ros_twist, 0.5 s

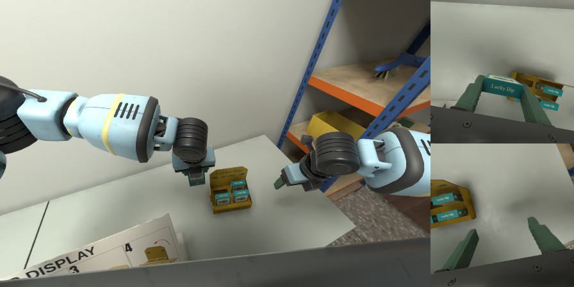R 365 -273 191, 26 1 -97, 7 -100 1, 80. L 427 31 213, 32 4 -95, 11 -99 0, 56. Base. Camera 115 -7 632, 72 -6 -69, -8 -100 0

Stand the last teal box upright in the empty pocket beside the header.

right_twist: {linear: {x: 0.000, y: 0.000, z: 0.000}, angular: {x: 0.00, y: 0.00, z: 0.00}}
right_gripper: {position: 0.080}
left_twist: {linear: {x: 0.012, y: -0.155, z: -0.105}, angular: {x: 0.00, y: 0.00, z: -0.04}}
left_gripper: {position: 0.054}
cmd_vel: {linear: {x: 0.000, y: 0.000}, angular: {z: 0.000}}
